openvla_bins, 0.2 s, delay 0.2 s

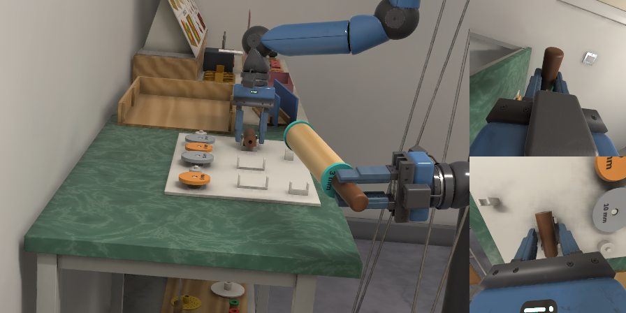R 36 -44 1809, -8 99 9, -100 -8 -3, 44. L 163 47 1132, -100 2 -7, 1 -93 -36, 27. Base. Camera 476, 9 -96 -27

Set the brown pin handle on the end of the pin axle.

128 127 128 128 128 128 11 128 128 128 128 128 128 0 128 128 128
